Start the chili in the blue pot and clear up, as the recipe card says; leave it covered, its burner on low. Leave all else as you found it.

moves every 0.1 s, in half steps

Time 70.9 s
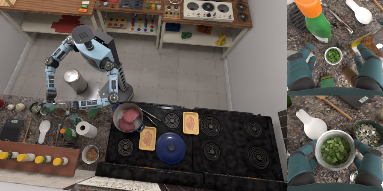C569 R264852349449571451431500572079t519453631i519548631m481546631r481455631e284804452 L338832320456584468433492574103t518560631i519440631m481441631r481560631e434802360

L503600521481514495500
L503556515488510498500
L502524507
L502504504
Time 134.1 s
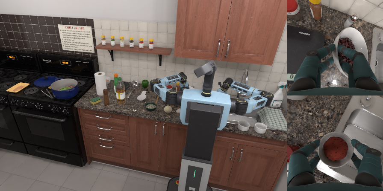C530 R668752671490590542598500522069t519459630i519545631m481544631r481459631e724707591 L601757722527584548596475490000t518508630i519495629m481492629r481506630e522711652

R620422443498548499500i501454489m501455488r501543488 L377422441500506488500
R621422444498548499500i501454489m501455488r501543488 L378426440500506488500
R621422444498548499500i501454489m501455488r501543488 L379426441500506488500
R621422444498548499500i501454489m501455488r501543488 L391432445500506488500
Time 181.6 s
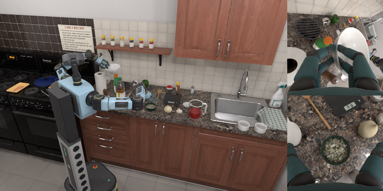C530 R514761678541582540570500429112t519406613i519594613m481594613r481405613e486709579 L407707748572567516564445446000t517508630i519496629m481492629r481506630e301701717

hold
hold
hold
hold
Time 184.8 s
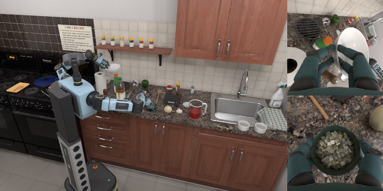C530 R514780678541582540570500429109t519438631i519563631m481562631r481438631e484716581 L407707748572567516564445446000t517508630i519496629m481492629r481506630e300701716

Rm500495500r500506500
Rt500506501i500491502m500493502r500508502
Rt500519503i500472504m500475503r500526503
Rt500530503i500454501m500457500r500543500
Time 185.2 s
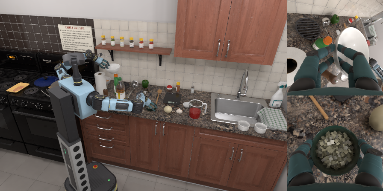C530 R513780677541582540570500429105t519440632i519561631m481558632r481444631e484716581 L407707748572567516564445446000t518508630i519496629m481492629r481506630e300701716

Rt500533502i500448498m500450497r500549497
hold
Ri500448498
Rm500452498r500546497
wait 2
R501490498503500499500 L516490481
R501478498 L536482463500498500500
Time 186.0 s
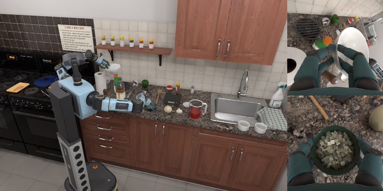C530 R514780678541582540570500429104t519441632i519561631m481557632r481445632e484716581 L408707747572567517564445446000t518508630i519496629m481492629r481506630e301701717

R501458498 L565470434500496500500
R500438493 L586462414500494500500
R497418477 L600460401500494500500
R496404460 L607468398500494500500
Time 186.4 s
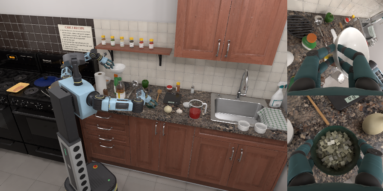C530 R514769676541581541570501429104t519441632i519561631m481557632r481445632e485713578 L423701734570568519566446448000t518508630i519496629m481492629r481506630e313700722

R491402437 L610482400500494500500
R489400419 L612494401501492498500e627476512
R488402407 L614506405499492497500e629478502
R488402402 L612518408499492497500e628482492
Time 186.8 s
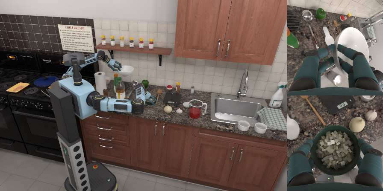C530 R512753663541581541570501429104t519441632i519561631m481557632r481445632e486707565 L442701717569569522569447451000t518508630i519496629m481492629r481506630e335696725

R486402401 L609532413500492500500e627488482
R488404407 L603546419500492500500
R487420423 L595562426500492500500
R490440443 L587576435500492500500
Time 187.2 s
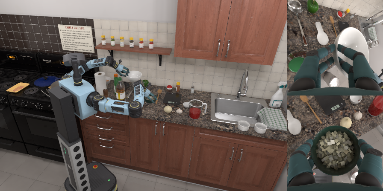C530 R510738648541581541570501429104t519441632i519561631m481557632r481445632e482702550 L461710704567570526572448455000t518508630i519496629m481492629r481506630e356695721

R493464468 L577592443501492498500
R495482485 L572606449499492497500
L566618455498492499500
L562624458500492500500
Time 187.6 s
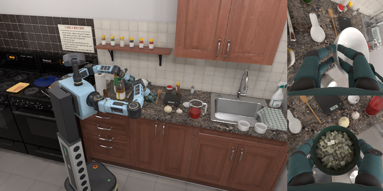C530 R510735645541581541570501429104t519441632i519561631m481557632r481445632e481701547 L474728695565570529575448458000t518508630i519496629m481492629r481506630e370701715

L559626458500492500500
L559628458500494500500
L558628457500494500500
L556628461500494500500
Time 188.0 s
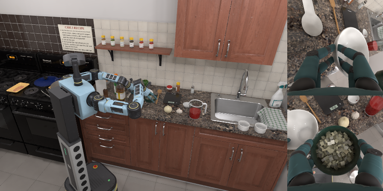C530 R510735645541582541570501429104t519441632i519561631m481557632r481445632e481701547 L486750687563571533577450461000t518509630i519496629m481492629r481506630e381710706

L542626469
Rt499531502i501448498m501452497r501545497 L527620479499496497500
R496496500i501448498m501452497r501545497 L511602490
Ri501448498m501452497r501545497 L499578497
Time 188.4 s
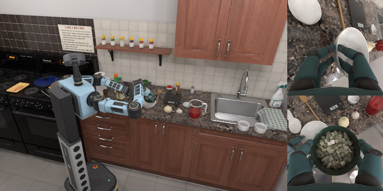C530 R510735645541582541570501429104t519441632i519561631m481557632r481445632e481701547 L491768683562571534578449463000t518509630i519496629m481492629r481506630e388719697

Ri501448498m501452498r501545497 L494552503
Ri501448498m501452498r501545497 L494532503499500502500t501482491i500526483m500526484r500471480
Ri501448498m501452497r501545497 L494514503t500494497i500510495m500510495r500489494
Ri501448498m501452497r501545497 L496504500500500500500t500501500i500499500m500499500r500501500
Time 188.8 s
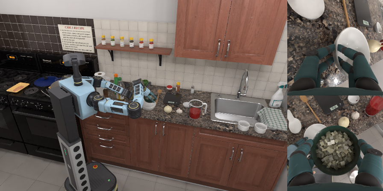C530 R510735645541581541570501429104t519441632i519561631m481557632r481445632e481701547 L491775684561571534578450463000t518509631i519495630m481492630r481507631e388722695

Ri501448498m501452498r501545497 Lt500503500i500497500m500497500r500503500
Ri501448498m501452498r501545497 Lt500505500i500495500m500495500r500504500
Ri502448498m502452498r502545497 Lt501509500i500487501m500490501r500511500
Ri502447498m502452498r502545497 Li500486501m500488501
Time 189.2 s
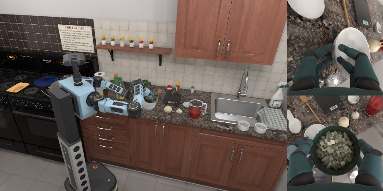C530 R510735645541581541570501429104t519441632i519561631m481557632r481445632e481701547 L491775684562571534578450463014t518517631i519486630m481484630r481514631e388722695

Ri502447498m502452498r502545497 Lt501504500r500507500
Ri502448498m502452498r502545497 Li500496500m500498500
Ri502448498m502452498r502545497 Li500501500m500502500
Ri502447498m502452498r502545497 Li500502500
Rt498531502i502447498m502452498r502545497 Li500501500
Ri502447498m502452498r502545497
Ri502447498m502452498r502545497
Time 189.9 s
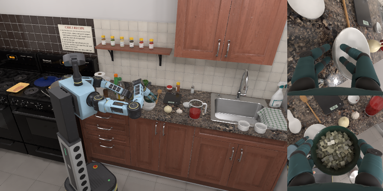C530 R510735645541581541570501429104t519441632i519561631m481557632r481445632e481701547 L491775684562571534578450463022t519519631i519481631m481481631r481519631e388722695

Ri502447498m502452497r502545497
Ri502447498m502452497r502545497
Rt499532502i502447498m502452498r502545497
Ri502447498m502452498r502545497
Ri502447498m502452498r502545497
Ri502447498m502452497r502544497
R495496501i502447498m502452498r502544497 L495498501
R494496503i502447498m502452498r502544497
Ri502447498m502452498r502544497
Ri502447498m502452497r502544497
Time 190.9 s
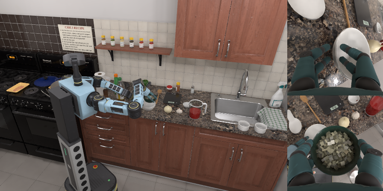C530 R510735646541581541570501429104t519441632i519561631m481557632r481445632e481701547 L491775684562571534578450463022t519519631i519481631m481481631r481519631e387722696

Ri502447498m502452497r502544497 L496496500
Ri502447498m502452498r502544497
Ri502447498m502452498r502544497
Ri502447498m502452498r502544497 L492492502
Ri502447498m502452497r502544497 L485480505
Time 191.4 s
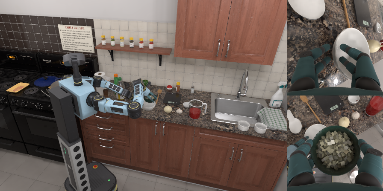C530 R510735645541581541570501429104t519441632i519561631m481557632r481445632e481701547 L490775684562571534578450463022t519519631i519481631m481481631r481519631e387722696

Ri502447498m502453497r502544497 L482456508
Ri502447498m502453498r502544498 L483422506
Ri502447498m502453498r502544497 L473400503
Ri502447498m502453498r502544497 L444394497501498503500
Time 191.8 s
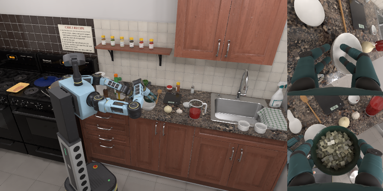C530 R510735646541581541570501429104t519441632i519561631m481557632r481445632e481701547 L488764685562571534578449463022t519519631i519481631m481481631r481519631e385718700

Ri502447498m502453498r502544498 L412400495500496504500
Ri502447498m502453498r502544498 L387408494500496504500
Ri502447498m502453498r502544498 L376412494500494504500e441454556
Ri502447498m502453498r502544498 L371416494501494505500
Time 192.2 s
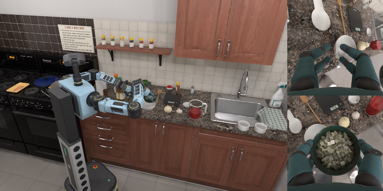C530 R510735646541581541570501429104t519441632i519561631m481557632r481445632e481701547 L471748684560572535579451465021t519519631i519481631m481481631r481519631e376710710

Ri502447498m502453498r502544498 L372416497500494507500
R497496498i502447498m502453498r502544498 L373420499500494507500
Ri502447498m502453498r502544498 L374426509500494507500
Ri502447498m502453498r502544498 L376432522500494507500
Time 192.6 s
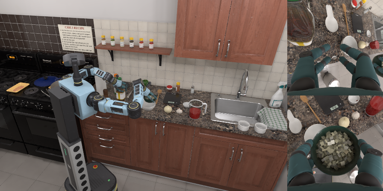C530 R510735645541581541570501429104t519441632i519561631m481557632r481445632e481701547 L450734684557573537582453467021t519519631i519481631m481481631r481519631e365703718

Rt498532502i502447498m502453498r502544498 L378442537499494509500
Ri502447498m502453498r502544498 L381450553499494509500
Ri502447498m502453498r502544498 L383462568499492509500
Ri502447498m502453498r502544498 L387470582500492507500
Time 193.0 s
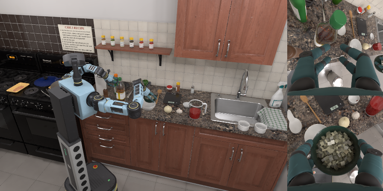C530 R510735645541581541570501429104t519441632i519561631m481557632r481445632e481701547 L430725692553575539584456470021t519519631i519481631m481481631r481519631e348700724

Ri502447498m502453498r502544498 L387478593500492507500
Ri502447498m502453498r502544498 L389482602499492509500
Ri502446498m503453498r503544498 L390484604499492509500
Ri502446498m503453498r503544498 L390486607499492509500
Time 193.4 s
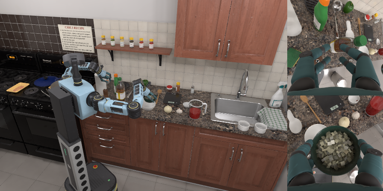C530 R510735646541581541570501429104t519441632i519561631m481557632r481445632e481701547 L411722709549577541587459473021t519519631i519481631m481481631r481519631e322701724

Ri503446498m503453498r503544498 L390486607500492507500
Ri503446498m503453498r503543498 L390484607502492508500
Ri503446498m503453498r503543498 L391484605502492508500
Ri503446498m503453498r503543498 L393484606502492508500
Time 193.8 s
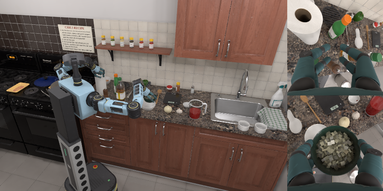C530 R510735646541581541570501429104t519441632i519561631m481557632r481445632e481701547 L393719727543579543590463477021t519519631i519481631m481481631r481519631e298701715

Ri503446498m503453498r503543498 L394486605500492507500
Ri503446498m503453498r503543498 L394486605500492507500
Ri503446498m503453498r503543498 L396488606500492507500
Ri503446498m503453498r503543498 L403494605500492507500
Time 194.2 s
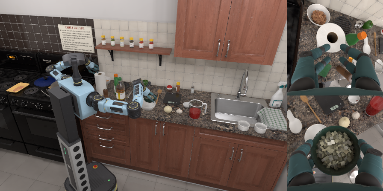C530 R510735646541581541570501429104t519441632i519561631m481557632r481445632e481701547 L375717746538581544592467481021t519519631i519481631m481481631r481519631e285700704

Ri503446498m503453498r503543498 L415506605500492507500
Ri503446498m503453498r503543498 L428522606502494508500
Ri503446498m503453498r503543498 L444536606503494506500
Ri503446498m503453498r503543498 L459552608503494506500
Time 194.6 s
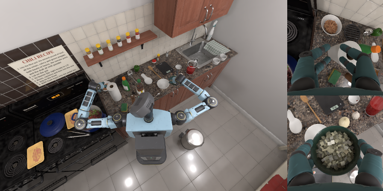C557 R567742448499581558600501501104t519441632i519561631m481557632r481445632e618708360 L379727425491583556577470557021t519519631i519481631m481481631r481519631e369706323

Ri503446498m503453498r503543498 L407568557497494505500
Ri503446498m503453498r503543498 L415584568497494505500
Ri503446498m503453498r503543498 L424594576497494505500
Ri503446498m503453498r503543498 L427600581497494505500
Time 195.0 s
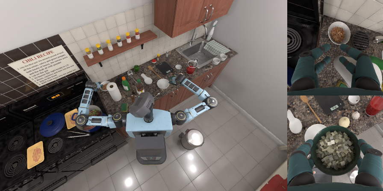C557 R567742448499581558600500501104t519441632i519561631m481557632r481445632e618708360 L363740436488584553576473559021t519519631i519481631m481481631r481519631e369708331

Ri503446498m503453498r503543498 L429602583497494505500e506526587
Ri503446498m503453498r503543498 L432602584499494506500e514526591
Ri503446498m503453498r503543498 L438594576499494506500e517524590
Ri503446498m503453498r503543498 L451578563
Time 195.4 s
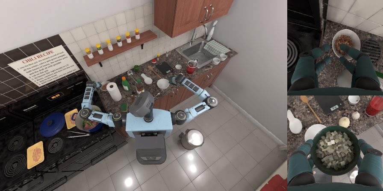C557 R567742448499581558600500501104t519441632i519561631m481557632r481445632e618708360 L350757450484585551574476562021t519519631i519481631m481481631r481519631e370712346

Ri503446498m503453498r503543498 L467552543499496504500
Ri503446498m503453498r503543498 L485528524
Ri503446498m503453498r503543498
Ri503446498m503453498r503543498
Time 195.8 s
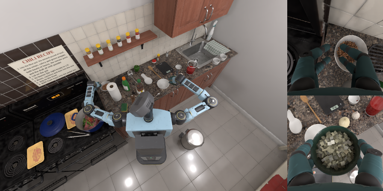C557 R567742448499581558600500501104t519441632i519561631m481557632r481445632e618708360 L345764456482585550574478564021t519519631i519481631m481481631r481519631e373715353

Ri503446498m503453498r503543498
Ri503446498m503453498r503543498
Ri503446498m503453498r503543498
Ri503446498m503453498r503543498
Ri503446498m503453498r503543498 L506498499
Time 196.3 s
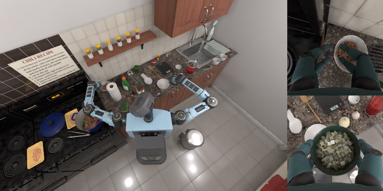C557 R567742448499581558600500501104t519441632i519561631m481557632r481445632e618708360 L345764456482585550574478564021t519519631i519481631m481481631r481519631e373715353

Ri503446498m503453498r503543498
Ri503446498m503453498r503543498
Ri503446498m503453498r503543498
Rt498533502i503446498m503453498r503543498
Ri503446498m503453498r503543498
Ri503446498m503453498r503543498
Ri503446498m503453498r503542498 L505518503
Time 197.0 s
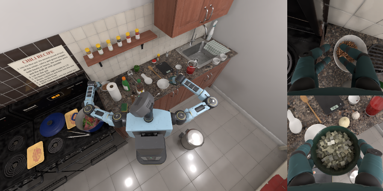C557 R567742448499581558600500501104t519441632i519561631m481557632r481445632e618708360 L346764456482585550574478564021t519519631i519481631m481481631r481519631e373715353

Ri503446498m503453498r503542498 L510546508
Ri503446498m503453498r503542498 L515574513
Ri503446498m503453498r503542498 L517588512502502500500
Ri503446498m503453498r503542498 L514576509
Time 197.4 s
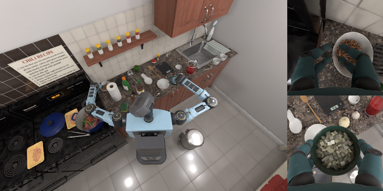C557 R567742448499581558600500501104t519441632i519561631m481557632r481445632e618708360 L348775458482585550574478564021t519519631i519481631m481481631r481519631e374718356

Ri503445498m503453498r503542498 L512556505
Ri503445498m503453498r503542498 L506528501
Ri503445498m503453498r503542498 L504512499
Ri503445498m503453498r503542498
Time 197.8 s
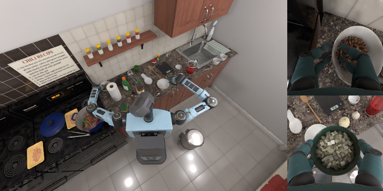C557 R567742448499581558600500501104t519441632i519561631m481557632r481445632e618708360 L349782459483584551574477563021t519519631i519481631m481481631r481519631e375720357

Ri503445498m503453498r503542498 Lt500498500i500502500m500502500r500498500
Ri503445497m503453498r503542498 Lt500496500i500504500m500504500r500495500
Ri503445497m503453498r503542498 Lt500496500m500504500
Ri503445497m503453498r503542498 Lt500496500i500504500m500504500r500495500
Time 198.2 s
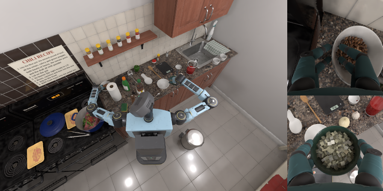C557 R567742448499581558600500501104t519441632i519561631m481557632r481445632e618708360 L349783459483584551574477563015t519516631i519484631m481484631r481515631e375720357

Ri503445497m503453498r503542498 Lt500496500i500504500m500504500r500495500
Ri503445497m503453498r503542498 Lt500496500i500504500m500504500r500495500
Ri503445497m503453498r503542498 Lt500496500i500504500m500499500r500495500
Ri503445497m503453498r503542498 Lt500496500i500504500m500499500r500495500
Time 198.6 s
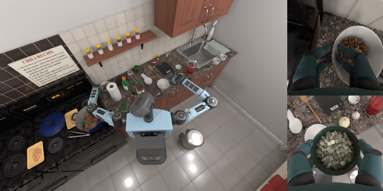C557 R567742448499581558600500501104t519441632i519561631m481557632r481445632e618708360 L349783459483584551574477563006t519511631i519488631m481486631r481510631e375720357

Ri503445497m503453498r503542498 Lt500496500i500504500r500495500
Ri503445497m503453498r503542498 Lt500496500i500504500r500495500
Ri503445497m503453498r503542498 Lt500496500i500499500r500501500
Ri503445497m503453498r503542498 Lt500494497i500511495m500512495r500489494
Ri503445497m503453498r503542498 Lt500485491i500526485m500527486r500475484
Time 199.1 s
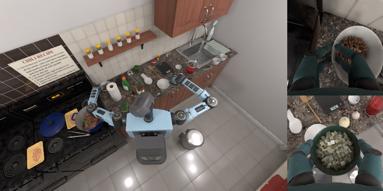C557 R567742448499581558600500501104t519441632i519561631m481557632r481445632e618708360 L349782459483584551574477563000t519506631i519490631m481485631r481507631e375720358

Ri503445497m503453498r503542498 Lt500479486i500535476m500536478r500466475
Ri503445497m503453498r503542498 Lt500484490i500529482m500528484r500473482
Ri503445497m503453498r503542498 Lt500483489i500531479m500529482r500471480
Ri503445497m503453498r503542498 Lt500481488i500534476m500532480r500469477
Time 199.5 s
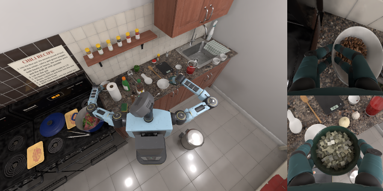C557 R567742448499581558600500501104t519441632i519561631m481557632r481445632e618708360 L349782459483584551574477563000t519505629i519491630m481489630r481505630e375720357

Ri503445497m503453498r503542498 Lt500483490i500530480m500528483r500472481
Ri503445497m503453498r503542498 Lt500486492i500527484m500524487r500476485
Ri503445497m503453498r503542498 Lt500485492i500528483m500525486
R501496498i503445497m503453498r503542498 Lt500482489i500532478m500530481r500471480
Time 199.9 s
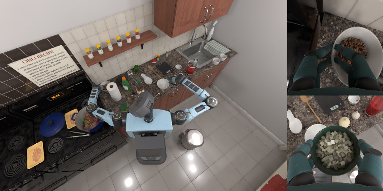C557 R567742448499581558600500501104t519441632i519561631m481557632r481445632e618708360 L349782459483584551574477563000t519505629i519491630m481488630r481504629e375720357

R501482498i503445497m503453498r503542498 L504490499t500479487i500535474m500534477r500468476
R501460498i503445497m503453498r503542498 L504480499498498500500i500536474
R501426498i503445497m503453498r503542498 L503456497i500536473
R501392496i503445497m503453498r503542498e490470517 L501434496t500482489i500532478m500529482r500473481
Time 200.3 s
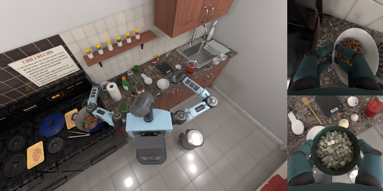C557 R567734449499582558600500501104t519441632i519561631m481557632r481445632e618707360 L349779459482585550574478564000t518506630i519491630m481490630r481503629e375719357

R501368496i503445497m503453498r503542498e483458525 L500404484500504500500t500483490i500530481m500526485r500476484
R501358494i503445497m503453498r503542498 L501382469501512498500t500479487i500532478m500528482r500473481
R501374494i503445497m503453498r503542498 L500364449502518493500t501476484i500535474m500531479r500469477
R501400494i503445497m503453498r503542498 L502358438504522491500m500532479
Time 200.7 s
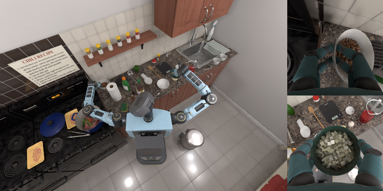C557 R567712448499582558600500501104t519441632i519561631m481557632r481445632e615700364 L349760454486585551578477559000t518507630i519492630m481490629r481504629e372714351

R503438495i503445497m503453498r503542498 L501358434504524491500
Ri503445497m503453498r503541498 L503360434504524491500
Ri503445497m503453498r503541498 L506362437504524491500
Ri503445497m503453498r503541498 L513366441504526491500
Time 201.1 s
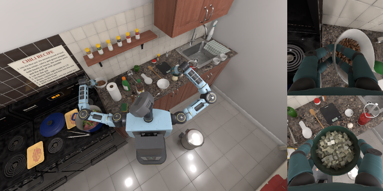C557 R567707448499582558600500501104t519441632i519561631m481557632r481445632e613697366 L349737444497584554584473547000t518507630i519492630m481490629r481504629e370710342

Ri503445497m503453498r503541498 L527374448504526491500
Ri503445497m503453498r503541498 L541384457504526491500
Ri503445497m503453498r503541498 L560396469504526491500
Ri503445497m503453498r503541498 L578406481504526489500
